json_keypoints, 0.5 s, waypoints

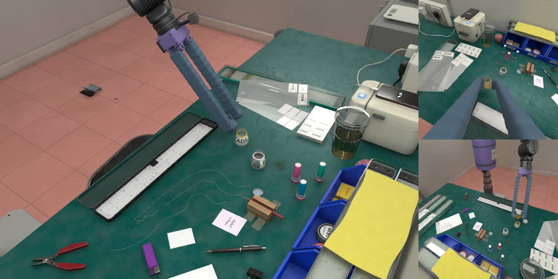R 672 -719 90, 16 -53 -83, -95 -30 1, 32. Camera -65 -1194 767, 60 46 -65, 58 -81 -3
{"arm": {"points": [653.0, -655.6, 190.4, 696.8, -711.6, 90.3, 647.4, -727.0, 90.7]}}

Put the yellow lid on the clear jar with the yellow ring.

{"arm": {"points": [665.7, -689.0, 184.3, 707.2, -746.0, 84.4, 662.4, -760.0, 84.8]}}
